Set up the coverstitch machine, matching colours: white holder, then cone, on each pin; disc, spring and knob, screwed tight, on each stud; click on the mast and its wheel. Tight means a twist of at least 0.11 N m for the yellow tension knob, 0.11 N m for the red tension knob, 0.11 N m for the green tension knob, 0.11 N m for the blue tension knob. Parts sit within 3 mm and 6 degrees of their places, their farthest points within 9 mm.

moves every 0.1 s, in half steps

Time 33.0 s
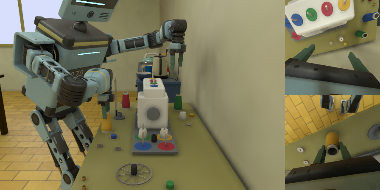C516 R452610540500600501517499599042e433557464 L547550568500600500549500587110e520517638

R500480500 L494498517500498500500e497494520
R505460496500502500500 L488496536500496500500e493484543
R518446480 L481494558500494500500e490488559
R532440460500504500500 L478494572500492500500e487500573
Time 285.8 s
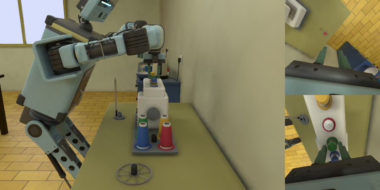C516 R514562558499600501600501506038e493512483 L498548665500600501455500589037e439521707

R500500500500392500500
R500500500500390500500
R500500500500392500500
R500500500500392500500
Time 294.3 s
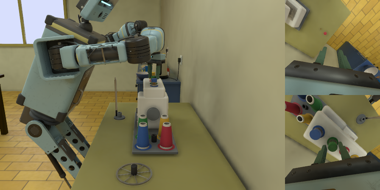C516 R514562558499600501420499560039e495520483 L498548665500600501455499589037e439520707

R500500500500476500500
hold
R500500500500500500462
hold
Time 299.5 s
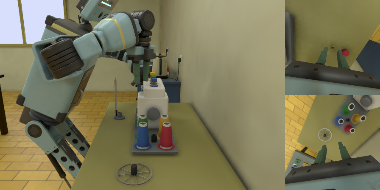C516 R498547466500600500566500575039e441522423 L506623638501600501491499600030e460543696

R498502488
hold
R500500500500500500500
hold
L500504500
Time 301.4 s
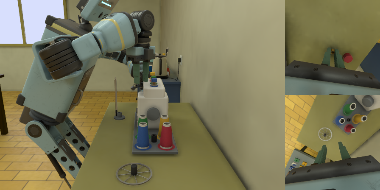C516 R498547466500600500564500577039e440522423 L505631638501600501491499600013e461547694

L500480500
L500458500
L500434500500504500500
L499420496500508500500e495462510
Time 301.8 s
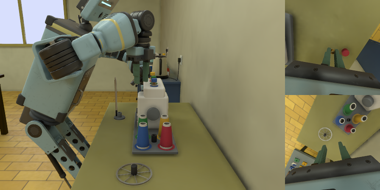C516 R498547466500600500564500577039e440522423 L505620637501600501493499600013e460544696

L500408489500510500500e500458506
L499402485501510502500e503460503
L498398477501508502500
L496400467500510500500
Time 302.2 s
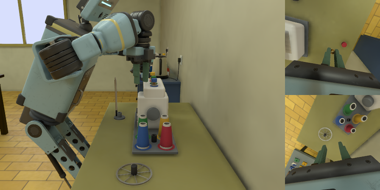C516 R498547466500600500564500577039e440522423 L505598633501600501500499600013e461535697

L497406456500510500500
L496410448501510502500
L495416440501510502500
L494422432500510500500e546458457
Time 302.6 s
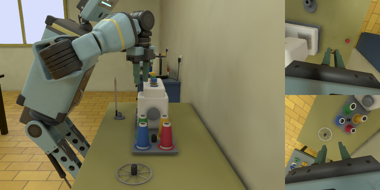C516 R498547466500600500564500577039e440522423 L504579621501600501508499600013e468528691

L493432424500510500500
L495438417500510500500
L497440412500510500500
L500442413500508500500
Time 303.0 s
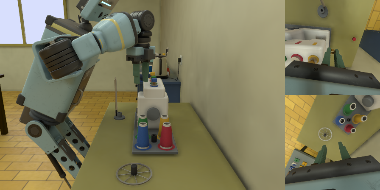C516 R498547466500600500564500577039e440522423 L503565602501600501515499599013e480519678

L502442414498508501500e543462425
L509442414498510501500e537456420
L522442415500510500500
L535448421500510500500
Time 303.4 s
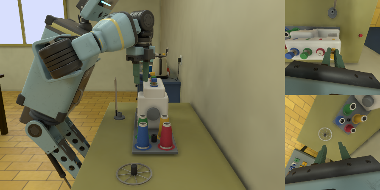C516 R498547466500600500564500577039e440522423 L506552584501600501522499598013e488511660

L550466426498510501500
L556492437497508499500
L541526461499508498500
L520550484499506498500
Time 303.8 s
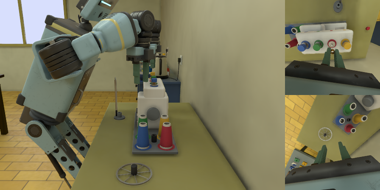C516 R498548465500600500564500577039e440522423 L516553572501600501528499596013e493510646

L507548495
L502532499
L500516500
hold
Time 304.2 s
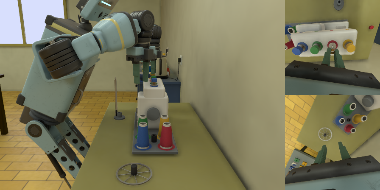C516 R498547466500600500564500577039e440522423 L516559572501600500529500596013e494514646

hold
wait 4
L499506503
L499512503
L498514501
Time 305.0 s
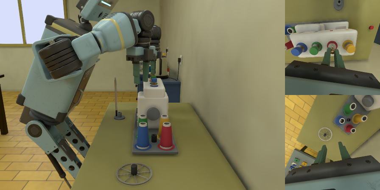C516 R498547466500600500564500577039e440522423 L516560573501600500529500596013e494515647

L500516500
L500520500
L498522501
L498522501
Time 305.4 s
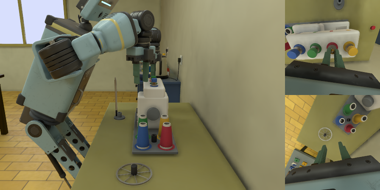C516 R498547466500600500564500577039e440522423 L516564573501600500529500596013e494517647

L500520500
hold
hold
L500502500500502500513
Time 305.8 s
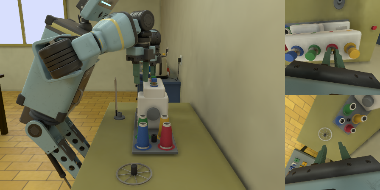C516 R498547466500600500564500577039e440522423 L516567573501600500529500596013e494518647

hold
hold
hold
L500496500500498500516
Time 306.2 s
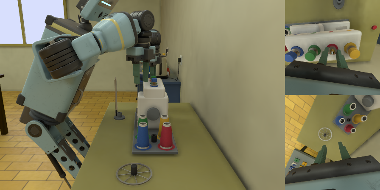C516 R498547466500600500564500577039e440522423 L516567573501600500530500596026e494519647

L500478500
L500456500e496468495
L497434503500498500500
L488422515500494500500
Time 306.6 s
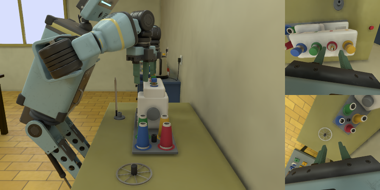C516 R498547466500600500564500577039e440522423 L515558573501600500528500596042e493513647

L470440539500492500500
L451474565503490501500
L452514584501490502500
L461540591500490500500
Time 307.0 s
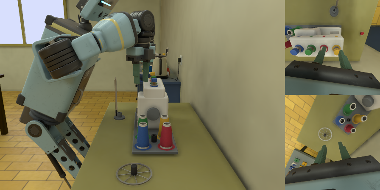C516 R498547465500600500564500577039e440522423 L507551585501600500522499598042e489510659

L475554594500490500500e460532594
L486556595501490502500e453528588
L493554596501490502500e448536585
L499552596500490500500e444536578
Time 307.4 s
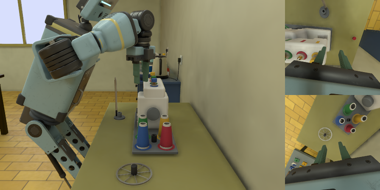C516 R498547466500600500564500577039e440522423 L503562603501600500515500599042e479518679

L504556597500490500500
L507556595502490499500
L509558593502490499500
L507560589500490500500
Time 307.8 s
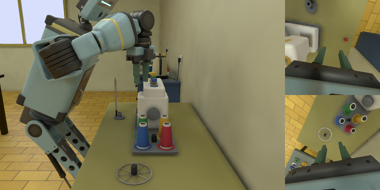C516 R498547466500600500564500577039e440522423 L505575627501600501507499600042e465526694

L508568585500490500500
L509576576500492500500
L508586567500492500500e460522523
L506592557502490499500
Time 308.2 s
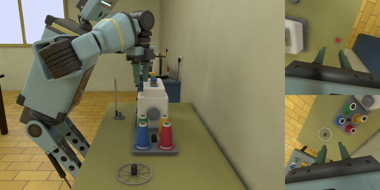C516 R498547466500600500564500577039e440522423 L506592644501600500500500600042e454532701

L505596543502490499500
L502596529500490500500
L501588519500492500500
L501574508500494500500
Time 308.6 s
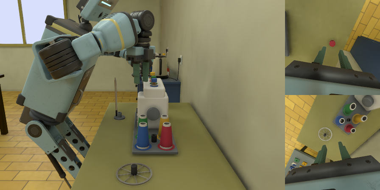C516 R498547466500600500564500577039e440522423 L507613652500600501493499600042e451538702

L501552502499496498500
L500532500
L500516500
hold
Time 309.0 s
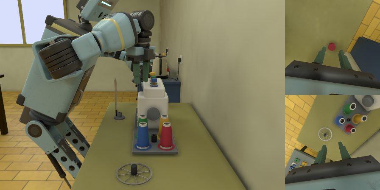C516 R498547466500600500564500577039e440522423 L507621652501600501491499600042e452541701

hold
hold
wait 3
L501520497
L500540496
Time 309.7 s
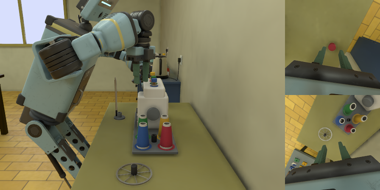C516 R498547466500600500564500577039e440522423 L507623652501600501491499600042e453542701

L499544498e514510491
L500532500
L502516499500500500500
hold
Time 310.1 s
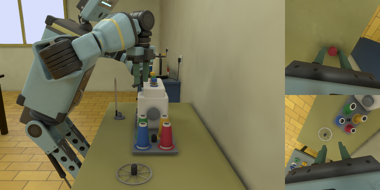C516 R498547466500600500564500577039e440522423 L507630651501600501491499600042e455544699

hold
hold
L500500500500500500460
L500500500500500500460
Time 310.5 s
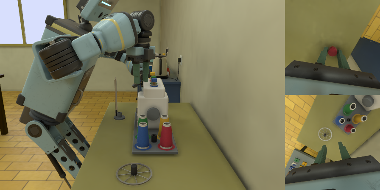C516 R498547466500600500564500577039e440522423 L507630651501600501491499600027e455544699

L500500500500500500468
hold
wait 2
L500480500
L500456500500498500500
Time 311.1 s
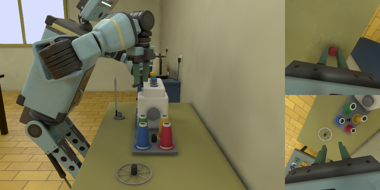C516 R498547466500600500564500577039e440522423 L507629651501600501491499600026e454543700

L499430498500496500500
L500412496500496500500
L501400491500494500500
L501396485501494502500
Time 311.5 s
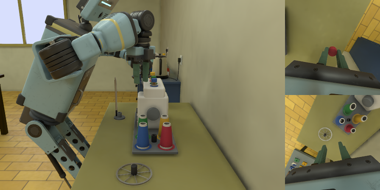C516 R498547466500600500564500577039e440522423 L507610650501600501488499599026e452537702

L504394475501494502500
L505396468500494500500e520462491
L504400458500494500500
L507404449500494500500
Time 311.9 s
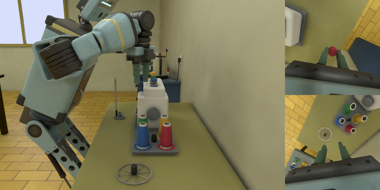C516 R498547466500600500564500577039e440522423 L508587643501600501483499599026e455530700

L508410440501494502500
L509418431501492502500
L510426422500492500500
L511434415500494500500e559460446
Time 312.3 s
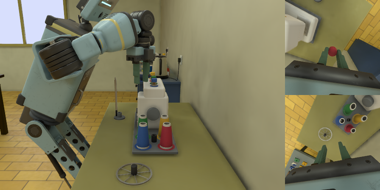C516 R498547466500600500564500577039e440522423 L509569628501600501477499597026e467523692

L511440409500494500500
L512448404500494500500
L512458400498494501500
L512462400498494501500
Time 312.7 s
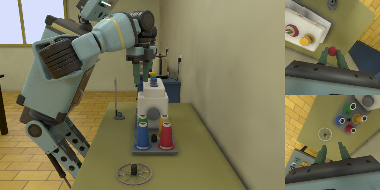C516 R498547466500600500564500577039e440522423 L512557607500600501473499596026e480516676

L513464397499494498500
L512468395499494498500e541468410
L512478393500494500500e533472405
L512492400498494501500e528484413
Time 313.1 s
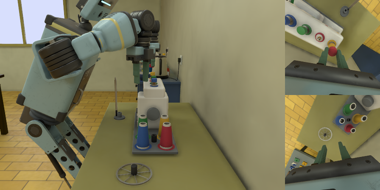C516 R498547466500600500564500577039e440522423 L515550584501600501469499595026e490509656

L510518422498494501500
L507534449499494498500
L502540478
L500530496
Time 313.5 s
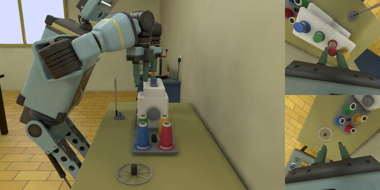C516 R498547465500600500564500577039e440522423 L516556572501600501465499594026e493511645

L499518503
hold
hold
hold
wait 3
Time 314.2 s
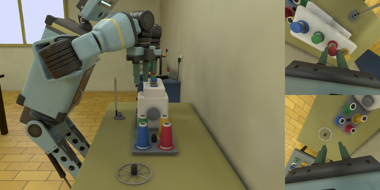C516 R498547466500600500564500577039e440522423 L516558572501600501465500594026e493512646

L500504500
L500510500
L500514500
L500516500
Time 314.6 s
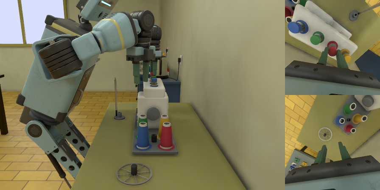C516 R498547466500600500564500577039e440522423 L516561572501600501465500594026e494513646

L500514500
L500514500
hold
L503506501
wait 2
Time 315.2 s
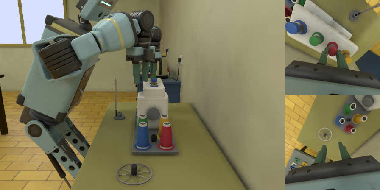C516 R498547466500600500564500577039e440522423 L516562572501600501465500594026e494515646

L502506499500540500500
L502506499500580500500
L502506499500596500500
L502506499500598500500e502510499
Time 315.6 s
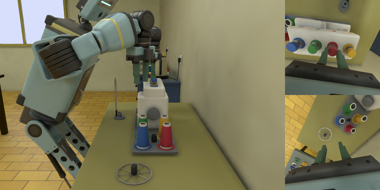C516 R498547466500600500564500577039e440522423 L516562572501600501520499598026e494516646

L502506499500598500500
L502506499500598500500
L501506497500598500500
L501506497500592500511
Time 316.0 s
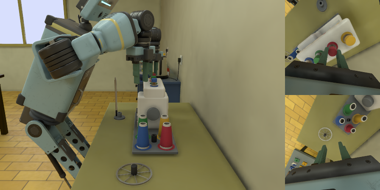C516 R498547466500600500564500577039e440522423 L516562572501600501580499560026e494518646

L501506497500558500500e500500500
hold
L500498500500504500500
hold
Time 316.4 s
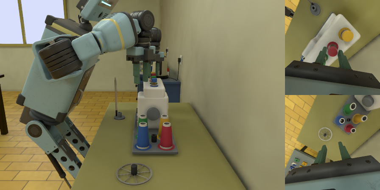C516 R498547465500600500564500577039e440522423 L516563572501600500589499545037e494518646

hold
hold
L502500499500454500500
L500500500500410500500
L500500500500392500500
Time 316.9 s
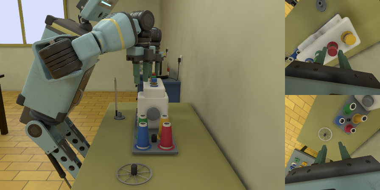C516 R498547466500600500564500577039e440522423 L516563572501600500576499565037e494518646

L500500500500392500500
L500500500500392500500
L498498501500392500500e497486503
L498498501500392500500
